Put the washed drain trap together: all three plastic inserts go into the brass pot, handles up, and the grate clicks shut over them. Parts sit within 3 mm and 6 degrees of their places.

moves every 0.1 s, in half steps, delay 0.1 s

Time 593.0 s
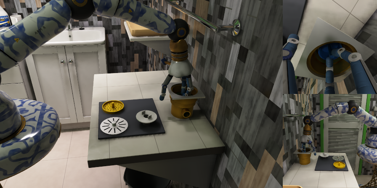C530 R541611440515599501598485512057t500418647i511506647m487507647e456523421

R500516500
hold
Ri505500501m497500501
Ri510500503m494499503
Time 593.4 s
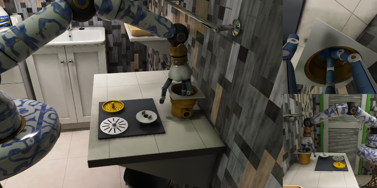C530 R541614440516599501598484512052t500418647i507507645m492507645e456525421

Ri506501500m494501500
Ri504504499m495503499
Ri502506499m497505499
Ri502508499m498504499
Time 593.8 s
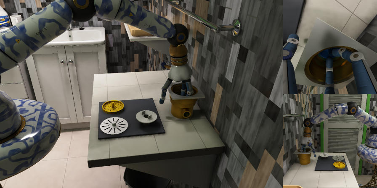C530 R541614440515599501598485512059t500418647i512508645m486508645e456525421

Ri502508499m499503499
Rm499503499
Ri505504500
Ri509502502
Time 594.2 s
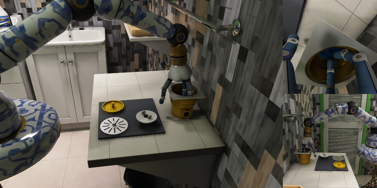C530 R541614440516599501598484512061t500418647i510513642m486511644e456525421

Ri513500504m497502501
Ri514498504m495501502
hold
hold
